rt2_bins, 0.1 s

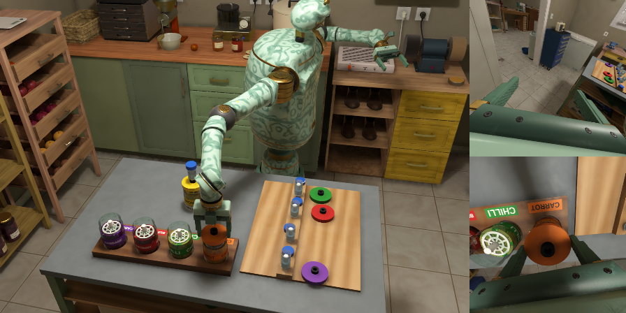R 43 -808 130, 0 -1 -100, 95 31 0, 83. L 433 379 264, 61 -72 -34, -76 -65 1, 110. Base. Camera 527 -1673 1125, -34 74 -58, 92 40 -3

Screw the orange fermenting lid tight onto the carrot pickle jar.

0 128 129 128 128 128 92 85 128 128 128 128 128 128 0 128 128 128
